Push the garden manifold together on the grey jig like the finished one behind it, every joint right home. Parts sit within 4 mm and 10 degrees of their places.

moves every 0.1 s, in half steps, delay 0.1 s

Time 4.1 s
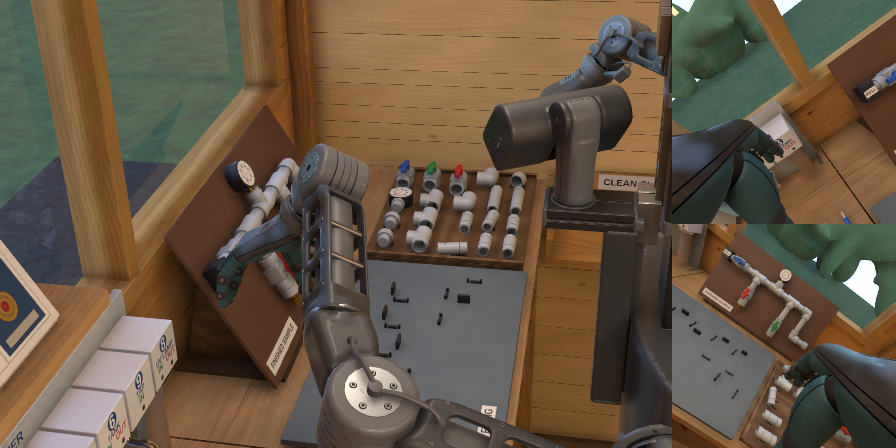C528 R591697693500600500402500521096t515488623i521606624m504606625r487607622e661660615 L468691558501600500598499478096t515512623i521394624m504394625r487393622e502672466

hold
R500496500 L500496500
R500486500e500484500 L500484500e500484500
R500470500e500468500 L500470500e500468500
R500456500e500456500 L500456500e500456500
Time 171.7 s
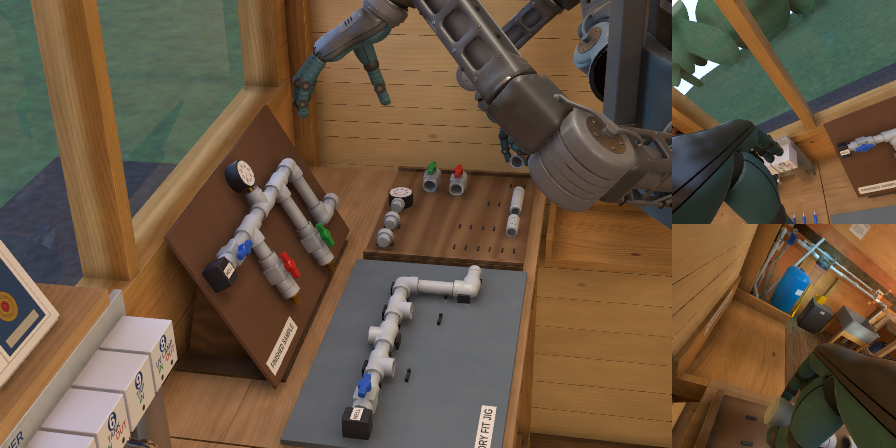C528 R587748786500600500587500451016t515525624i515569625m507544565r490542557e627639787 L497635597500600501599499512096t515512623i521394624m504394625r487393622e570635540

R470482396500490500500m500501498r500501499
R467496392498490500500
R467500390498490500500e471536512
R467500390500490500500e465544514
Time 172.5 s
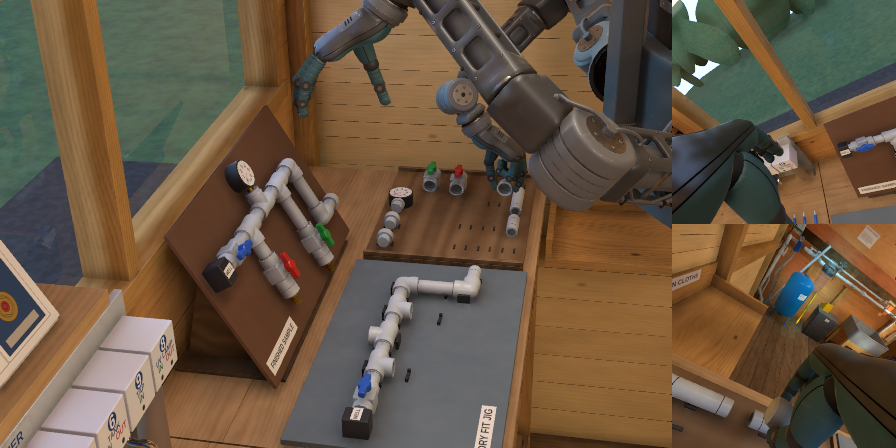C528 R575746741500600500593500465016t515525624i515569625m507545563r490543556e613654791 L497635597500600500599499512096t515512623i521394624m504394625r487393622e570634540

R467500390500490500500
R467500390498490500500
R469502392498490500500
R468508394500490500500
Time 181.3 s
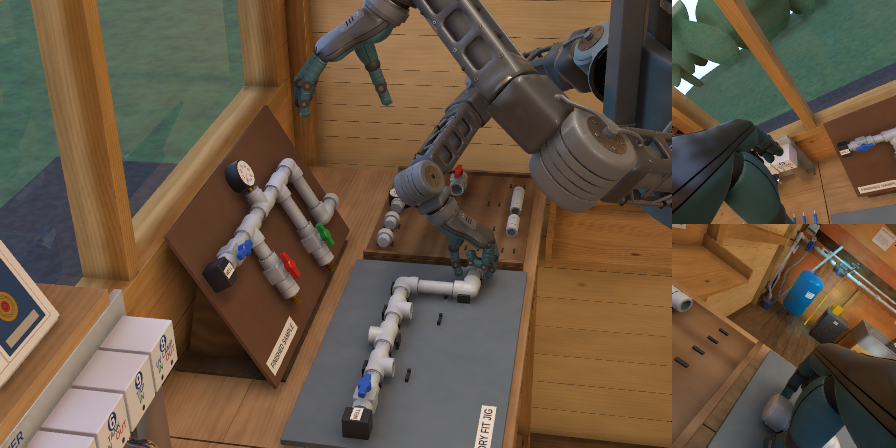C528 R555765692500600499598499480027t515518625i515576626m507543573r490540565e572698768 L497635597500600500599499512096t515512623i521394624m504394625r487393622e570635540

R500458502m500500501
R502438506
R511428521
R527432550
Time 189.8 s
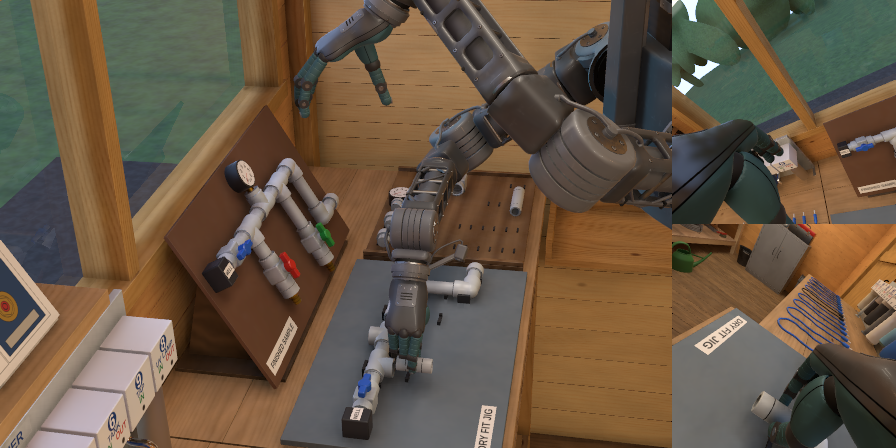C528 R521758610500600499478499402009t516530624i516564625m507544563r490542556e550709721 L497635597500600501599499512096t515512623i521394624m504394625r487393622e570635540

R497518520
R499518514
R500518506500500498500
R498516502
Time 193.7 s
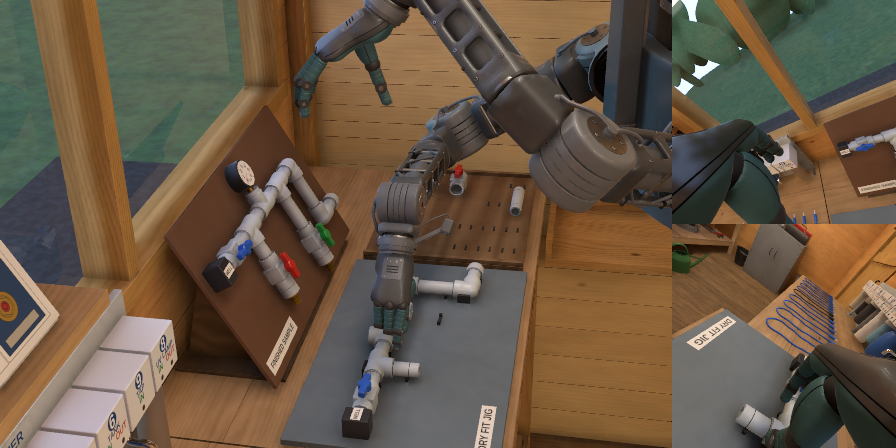C528 R516747618500600499477499403020t515522624i515572625m507544574r490540566e548704728 L497635597500600501599499512096t515512623i521394624m504394625r487393622e570635540

R496474604500510498500 L500500500
R497492610500512498500
R497498612502512500500
R497500612502514500500
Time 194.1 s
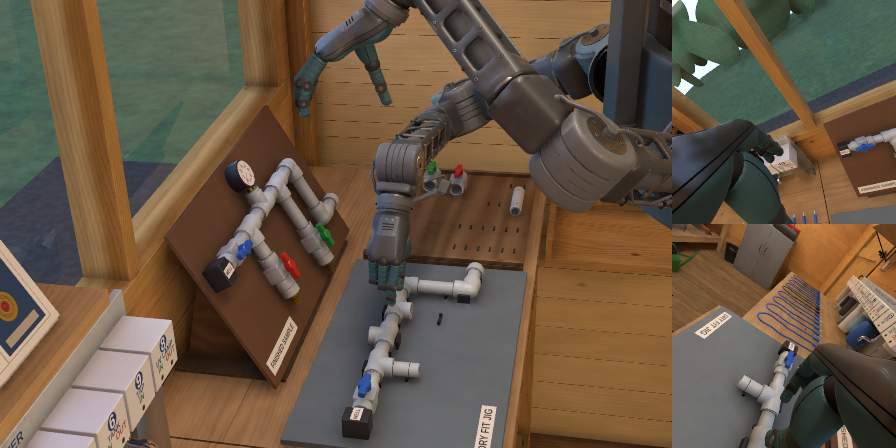C528 R515739641500600499469499405020t515522624i515572625m507544574r490540566e556698750 L497635597500600501599500512096t515512623i521394624m504394625r487393622e570635540

R497500612500516500500
R501502612500516498500
R503502612500518500500e563460580
R505500612500520500500
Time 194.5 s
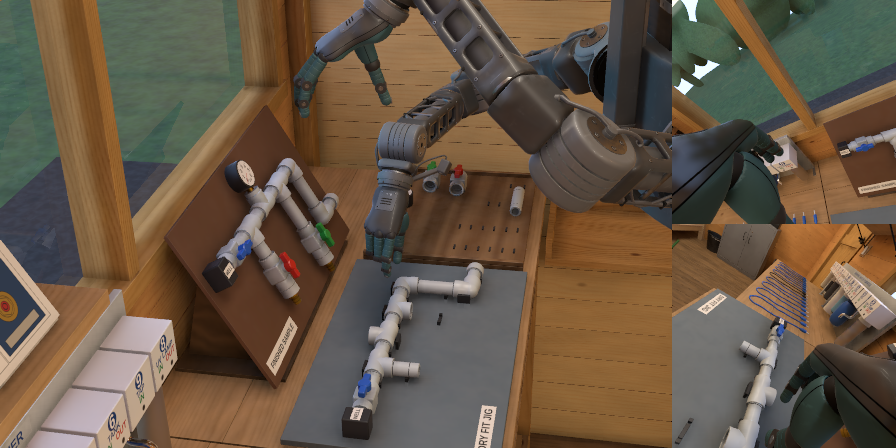C528 R514739664500600499459499409020t515522624i515572625m507544574r490540566e568692768 L497635597500600501599499512096t515512623i521394624m504394625r487393622e570635540

R507500612500520500500
R509500612500522498500
R511500612500524500500
R513500611502524500500
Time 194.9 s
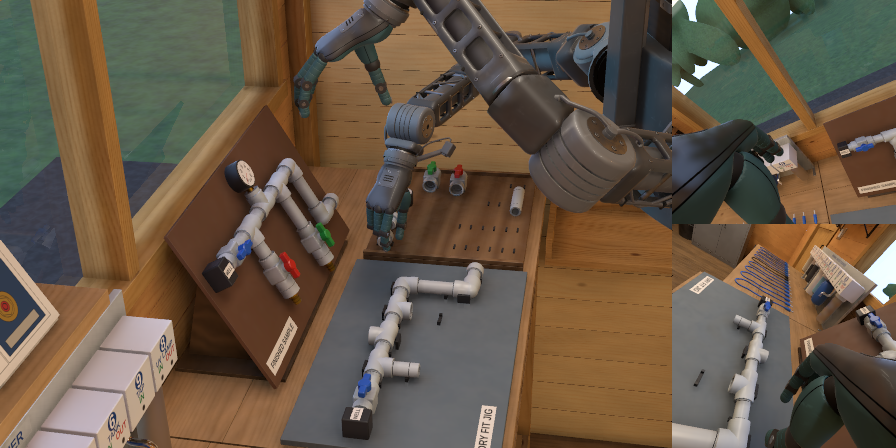C528 R516739687500600499445499416020t515522624i515572625m507544574r490540566e584681782 L497635597500600501599499512096t515512623i521394624m504394625r487393622e570635540

R517502611502524500500
R519500611500526498500
R521500611500528500500
R525500609500530500500
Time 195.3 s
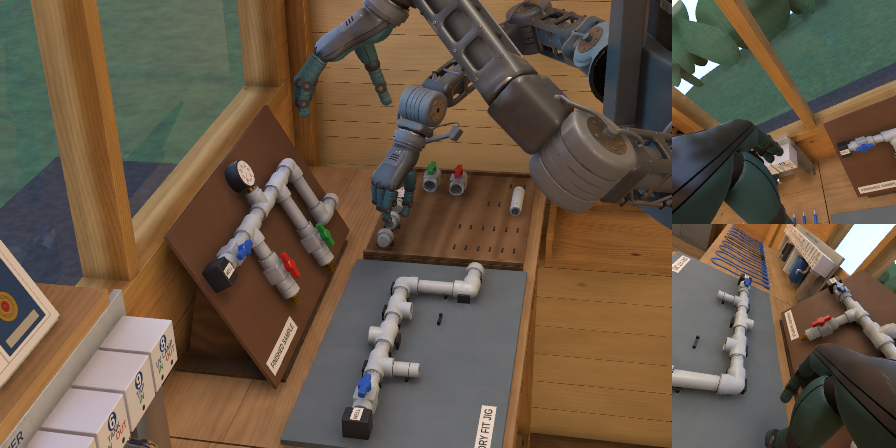C528 R518739707500600499433499426020t515522624i515572625m507544574r490540566e596670788 L497635597500600501599499512096t515512623i521394624m504394625r487393622e570635540

R528500606500530500500
R533500608500530500500
R538502606500532500500
R542502604500534498500e566434490
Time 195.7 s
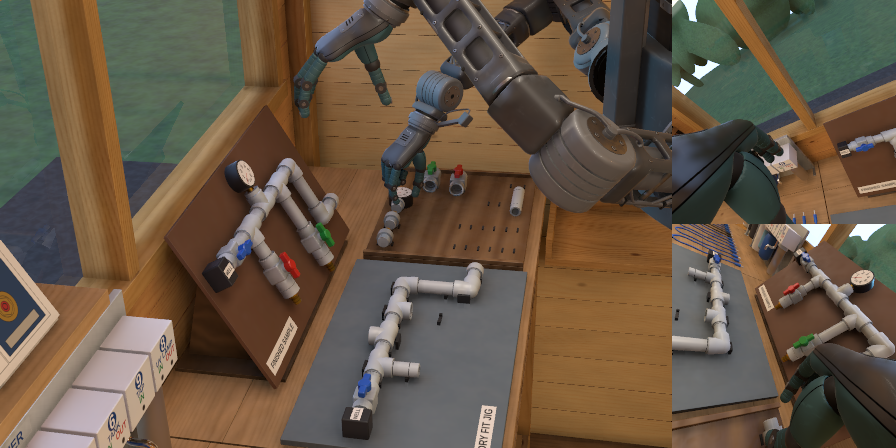C528 R524739730500600499419499442020t515522624i515572625m507544574r490540566e611653790 L497635597500600501599499512096t515512623i521394624m504394625r487393622e570635540

R546500601500534498500e565442486
R548500601500534500500
R552500601500536500500
R554500599502536500500
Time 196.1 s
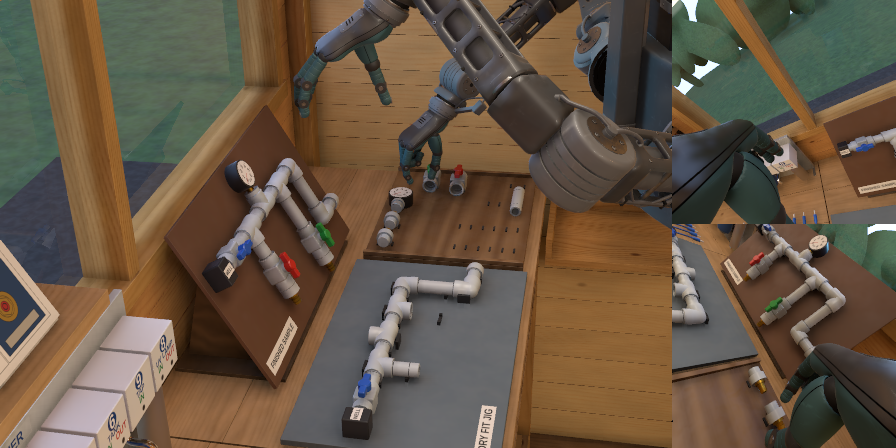C528 R533739751500600499407499464020t515522624i515572625m507544574r490540566e625640788 L497635597500600501599499512096t515512623i521394624m504394625r487393622e570635540

R554500599502538500500
R554500597500538500500
R554502595500538500500
R552508593500538498500
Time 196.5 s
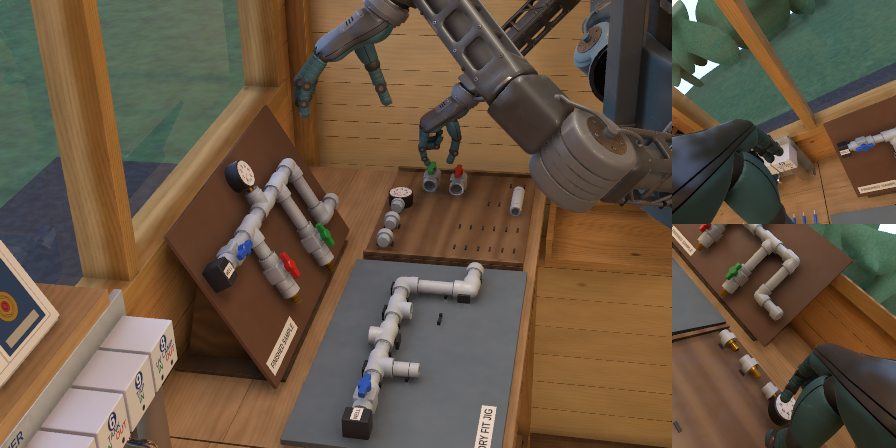C528 R544740772499600499401499490020t515522624i515572625m507544574r490540566e635632783 L497635597500600501599499512096t515512623i521394624m504394625r487393622e570635540

R545516583500536498500
R536526568500532500500
R525534547502524500500
R514538525502514500500
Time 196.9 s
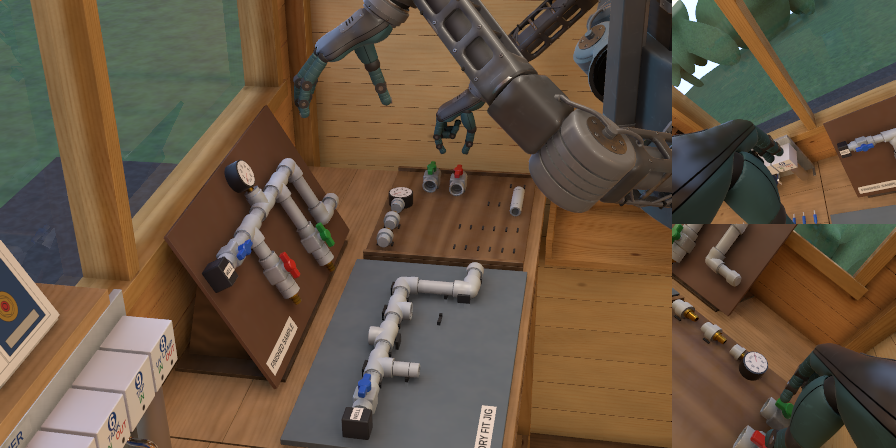C528 R554744790499600499402500518020t515522624i515572625m507544574r490540566e646638781 L497635597500600501599499512096t515512623i521394624m504394625r487393622e570635540

R505530512
hold
hold
hold
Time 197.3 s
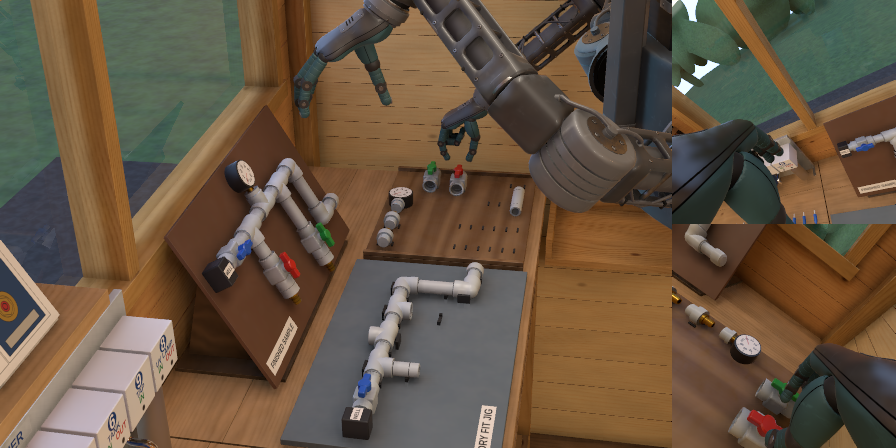C528 R555748793500600500402500521020t515522624i515572625m507544574r490540566e648642782 L497635597500600501599499512096t515512623i521394624m504394625r487393622e570635540

hold
R500512500t500503500i500498500
R500524500t500508499i500493499m500500498r500500499
R500534498t500503500i500498500m499500500r500500501
R500532498t499498500i499501500r500500501
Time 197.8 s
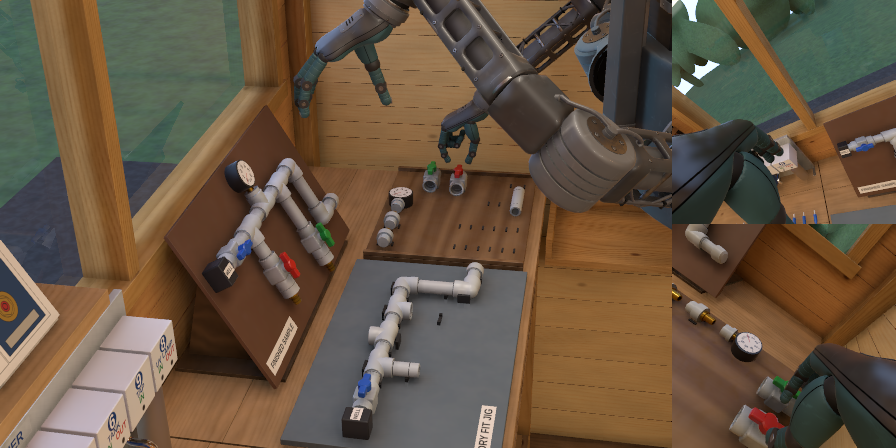C528 R555751793500600500402500521016t516525624i516569625m507544573r490540565e648644783 L497635597500600501599499512096t515512623i521394624m504394625r487393622e570635540

R500526500
R500518500t500497500m500500501
R500510500i500501500
hold
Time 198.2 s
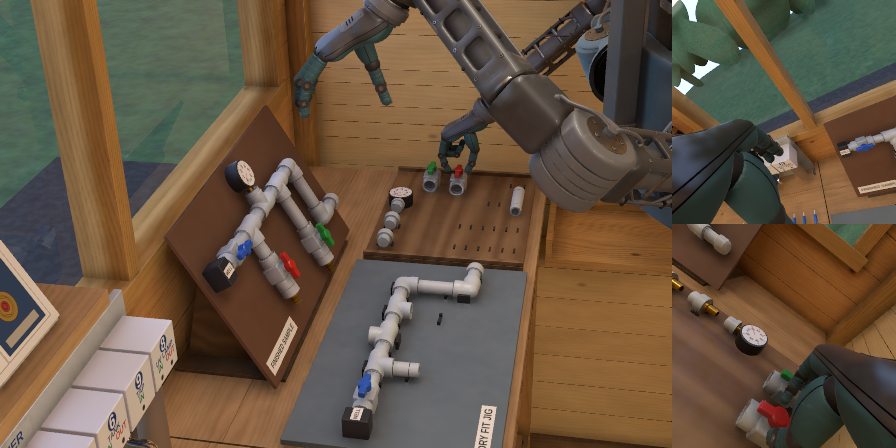C528 R555756792500600500402500521018t515524624i515570625m506544574r490540566e648650784 L497635597500600501599499512096t515512623i521394624m504394625r487393622e570635540

hold
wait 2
Rt500506500i500495500
Rt500502500i500498500
Rt500506499i500494499m500500499r500500499
